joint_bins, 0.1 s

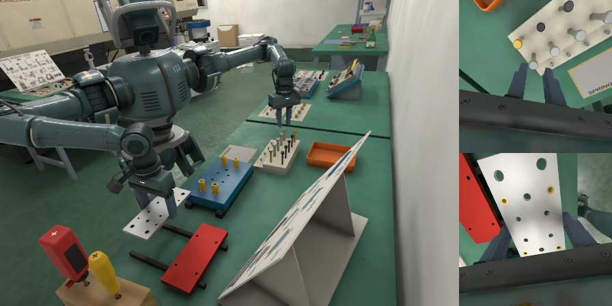R joints 111 52 -116 111 -82 77 -58, 430 -236 98, 0 0 -100, -92 -38 0, 80. L joints 118 77 -118 119 -85 86 16, 373 346 116, 1 0 -100, -42 -91 0, 26. Torso joints 354. Base. Camera 963 -400 565, -67 53 -52, 65 75 -9

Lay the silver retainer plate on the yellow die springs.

130 120 130 135 130 127 142 161 128 128 128 128 128 128 128 61 128 128 128 128
